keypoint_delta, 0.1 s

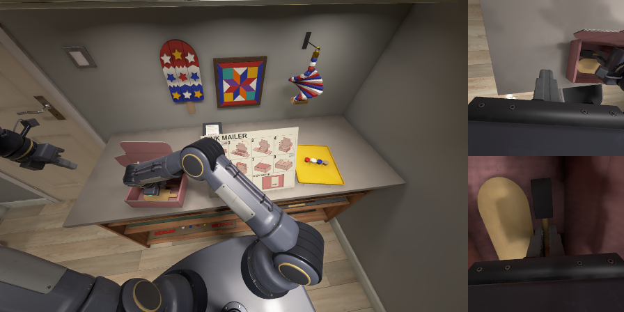R -345 680 379, 0 94 34, 0 -34 94, 9. L -590 460 337, 14 96 26, 99 -14 0, 0. Base. Head -18 50. Camera 700, 0 77 64, 100 0 0

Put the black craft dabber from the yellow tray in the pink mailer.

R500500500499504485499494514 L500500500500500500500500500 B500500500 E500500
